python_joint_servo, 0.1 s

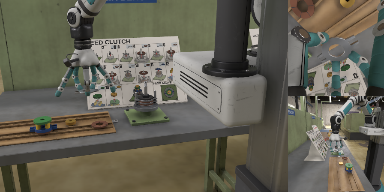R joints -42 50 80 0 50 40, 530 419 114, -1 -1 -100, 100 4 -1, 50, tips 0 -33 146, 100 -32 140, 19 27 146, -19 26 146, -89 -29 145. Torso joints 755. Base. Camera -495 430 406, 93 -20 -30, -22 -98 -1
arm.servo_j([-0.728, 0.873, 1.401, -0.005, 0.878, 0.696])
arm.gripper.move(0.050)
arm.move_thumb(0.000, -0.033, 0.146)
arm.move_index(0.100, -0.032, 0.140)
arm.move_middle(0.019, 0.027, 0.146)
arm.move_ring(-0.019, 0.026, 0.146)
arm.move_little(-0.089, -0.029, 0.145)
torso.move(0.755)
base.move(0.000, 0.000, 0.000)

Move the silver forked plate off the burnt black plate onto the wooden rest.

arm.servo_j([-0.745, 0.990, 1.322, -0.001, 0.829, 0.714])
arm.gripper.move(0.035)
arm.move_thumb(0.000, -0.026, 0.144)
arm.move_middle(0.016, 0.022, 0.144)
arm.move_ring(-0.015, 0.021, 0.144)
